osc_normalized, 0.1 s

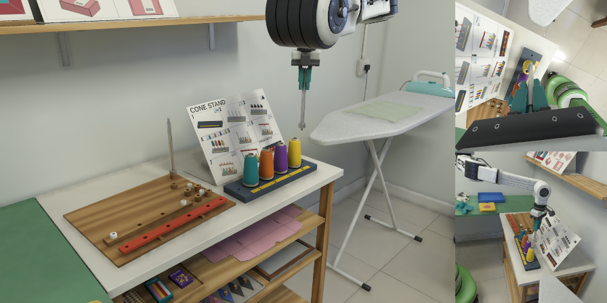R 473 -624 1127, 0 0 -100, -98 -19 0, 14. Base. Camera 176 641 1396, 40 -84 -38, -91 -42 -2

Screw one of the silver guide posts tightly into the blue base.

[-0.026, -0.019, -0.115, 0.002, -0.001, 0.100, 1.00, 0.000, 0.000, 0.000]
